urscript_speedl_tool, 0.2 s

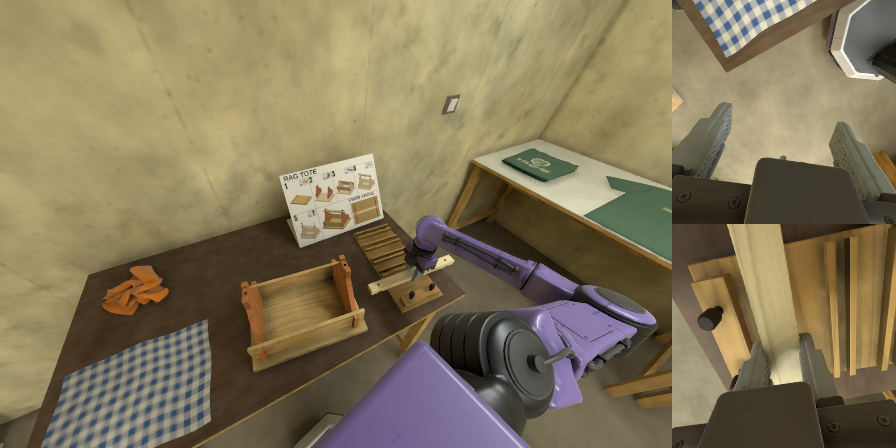R 261 650 433, 0 100 0, -37 0 93, 30. L -488 426 -107, 0 100 0, 98 0 -21, 94. Base. Head -38 44. Camera 725, 0 69 72, 100 0 0

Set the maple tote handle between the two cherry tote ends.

speedl(in_tool([0.000, -0.003, -0.198, 0.00, 0.00, 0.00]), a=5) # right
rq_move(253) # right
speedl(in_tool([0.000, 0.000, 0.000, 0.00, 0.00, 0.00]), a=5) # left
rq_move(0) # left
set_base([0.000, 0.000, 0.00])
set_head([0.00, 0.00])
